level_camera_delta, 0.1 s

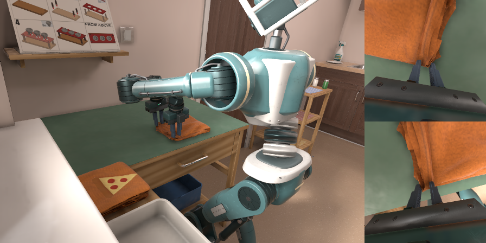R 5 479 974, 6 99 9, 78 -11 62, 22. L -85 481 1098, 12 99 5, -78 12 -61, 22. Base. Camera 516, 3 39 92, 100 -7 0

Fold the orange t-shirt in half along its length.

R492499495494500504500 L492498494496500508500 B500500500
